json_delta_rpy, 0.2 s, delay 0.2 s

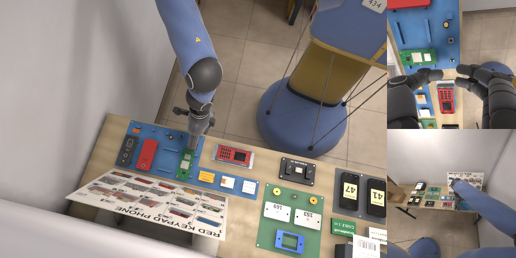R 681 -386 65, 4 0 -100, -99 -10 -4, 24, tips 0 -28 158, 15 18 160, -15 18 160. Base. Camera 1007 -214 1012, -33 -20 -92, -46 89 -3

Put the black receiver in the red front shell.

{"arm": {"position": {"x": -0.2, "y": -0.8, "z": -7.7}, "rotation": {"roll": 0.1, "pitch": 0.5, "yaw": -0.2}, "grip": 0.12, "thumb": {"thumb_x": 0.0, "thumb_y": -2.8, "thumb_z": 0.2}}}
